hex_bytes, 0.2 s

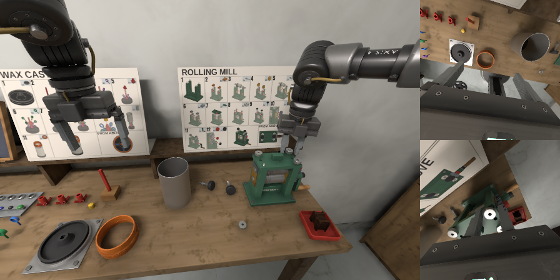R 278 313 450, 0 100 0, 97 0 -24, 34. L -268 205 322, 0 100 0, 100 0 10, 110. Base. Camera 498, 0 52 85, 100 0 0

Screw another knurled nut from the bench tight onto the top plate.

8038027EB8048033E0B08800800800800800800000800800800
